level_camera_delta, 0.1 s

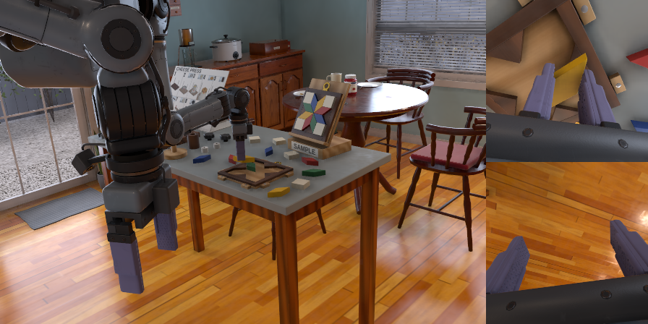R -144 327 548, 0 100 0, 28 0 96, 94. L -43 542 1589, 0 100 1, -6 -1 100, 30. Base. Camera 607, -2 34 94, 100 7 0

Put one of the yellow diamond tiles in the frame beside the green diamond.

R500500500500500500500 L501507486499508499470 B500500500
